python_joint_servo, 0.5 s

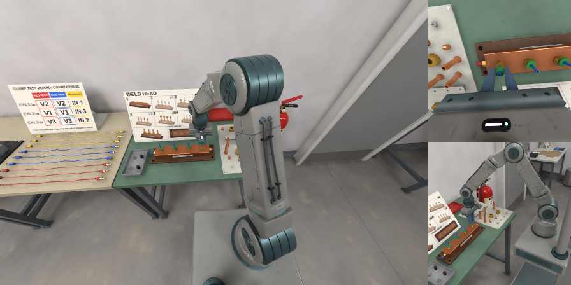R joints -18 28 7 108 -5 45 26, 501 191 94, 0 0 -100, -3 100 0, 21. Torso joints 497. Base. Head -2 50. Camera 0 147 678, 65 -3 -76, -4 -100 0
arm.servo_j([-0.309, 0.483, 0.125, 1.884, -0.083, 0.782, 0.453])
arm.gripper.move(0.021)
torso.move(0.497)
base.move(0.000, 0.000, 0.000)
head.move(-0.043, 0.866)

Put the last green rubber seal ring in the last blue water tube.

arm.servo_j([-0.313, 0.517, 0.120, 1.897, -0.090, 0.735, 0.458])
arm.gripper.move(0.034)
head.move(-0.041, 0.866)
